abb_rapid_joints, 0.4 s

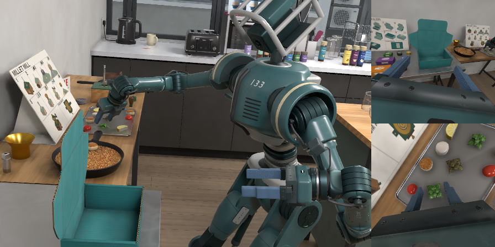R joints 46 62 -46 101 -143 98 90, 495 -464 40, 26 -51 -82, -90 -44 -1, 53. L joints -16 37 66 117 110 -80 132, 342 448 222, 83 -53 -17, -56 -82 -15, 110. Torso joints 405. Base. Camera 764 1106 621, -35 -87 -34, -94 34 8
T_ROB_R: MoveAbsJ [46.2,61.6,-46.1,101.3,-143.3,98.2,90.3], vmax, fine, tool0;
T_ROB_R: g_MoveTo 52.5;
T_ROB_L: MoveAbsJ [-15.7,37.0,65.7,117.4,109.7,-80.5,132.0], vmax, fine, tool0;
T_ROB_L: g_MoveTo 110.0;
Set_torso [404.9];
Set_base [0.0,0.0,0.0];

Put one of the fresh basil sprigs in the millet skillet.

T_ROB_R: MoveAbsJ [44.4,61.1,-46.9,100.2,-144.7,95.7,91.3], vmax, fine, tool0;
Set_base [0.0,-0.1,0.0];
